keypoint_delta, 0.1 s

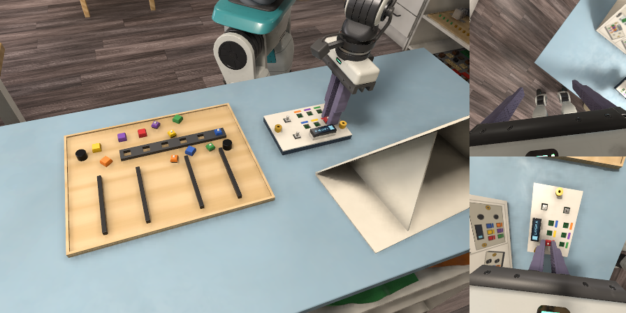R 234 518 570, 0 100 0, -32 0 95, 14. L 519 319 903, 0 100 0, -41 0 -91, 128. Base. Camera 552, 2 76 65, 100 -3 0

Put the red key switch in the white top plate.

R500499500498500507502500493 L500500499500500500500500500 B500500500
